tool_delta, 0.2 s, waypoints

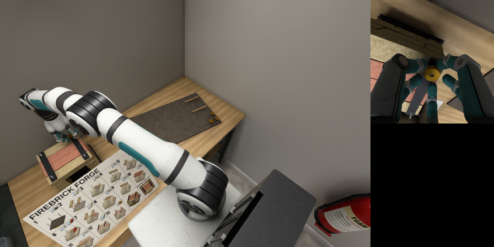R -588 717 473, 1 100 1, 98 -1 22, 37, tips 0 -26 147, 25 -8 146, 16 21 146, -15 21 146, -25 -8 146. Base. Camera 899, 0 79 61, 100 0 0

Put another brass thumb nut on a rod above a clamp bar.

R501515471500500494501i500500500m500500500r501500500l500500500 B500500500
